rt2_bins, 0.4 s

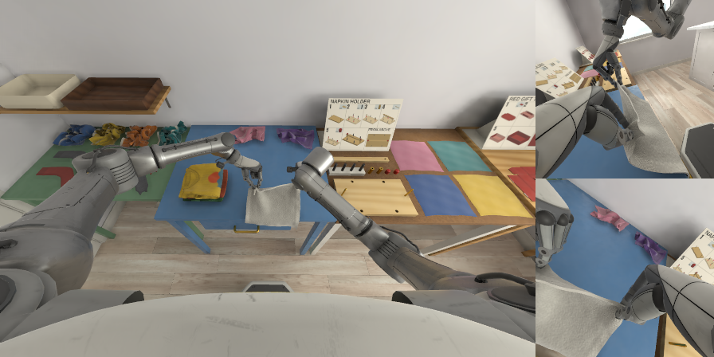R 569 -129 927, -21 7 -98, 98 0 -21, 0, tips 17 41 136, 18 57 136, 7 48 68, -11 47 60. L 566 55 917, -36 -14 -92, -13 99 -10, 0, tips 17 -42 134, 18 -59 135, 7 -48 68, -11 -47 60. Base. Head 0 54. Camera 130 0 1578, 58 0 -81, 0 -100 0

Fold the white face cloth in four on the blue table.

0 157 128 121 128 122 127 255 128 128 128 128 128 128 128 128 128 128 128 128 158 128 122 129 106 128 255 128 128 128 128 128 128 128 128 128 128 128 128 128 128 128 128 128
